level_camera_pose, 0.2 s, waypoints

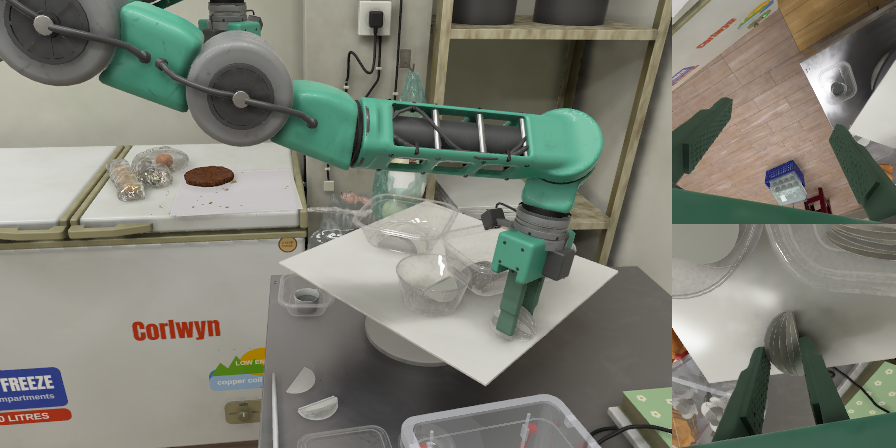R 241 433 592, -12 99 -10, 74 15 65, 30. L -181 226 980, 0 100 0, 76 0 -65, 104. Base. Camera 1424, 1 43 90, 100 -1 0
R560608398488599490574515565030 L455556495500600500576500435104 B500500500

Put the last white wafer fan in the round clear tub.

R560608398489599490574515565029
